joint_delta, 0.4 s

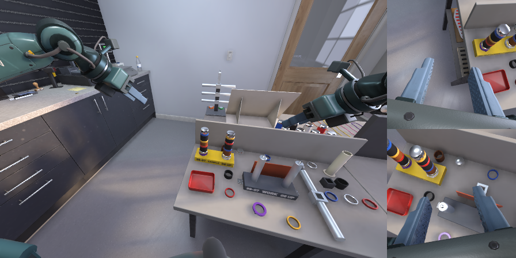R joints 139 66 -122 115 -81 59 23, 491 -252 325, 56 28 -78, 43 -90 -1, 54. L joints 124 64 -98 108 -82 69 21, 511 253 368, 57 -27 -77, -43 -90 0, 46. Torso joints 359. Base. Head 7 34. Camera 118 11 526, 82 10 -56, 13 -99 0

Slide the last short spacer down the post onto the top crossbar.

R500498500501499501502500 L500502500501500499499500 B483439368
